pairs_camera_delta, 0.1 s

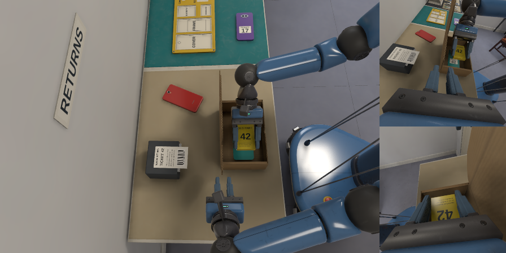R 185 58 966, 4 96 26, -100 2 9, 59. L 96 162 841, 6 -55 83, 100 -2 -8, 21. Base. Camera 1038, -8 -38 -92

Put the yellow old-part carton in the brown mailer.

R: position x=+1 y=+6 z=+13 rotation rx=+0.1 ry=+0.1 rz=+0.1 grip=-3 | L: position x=-1 y=+0 z=+0 | base forward=+0 left=+0 turn_left=+0.0
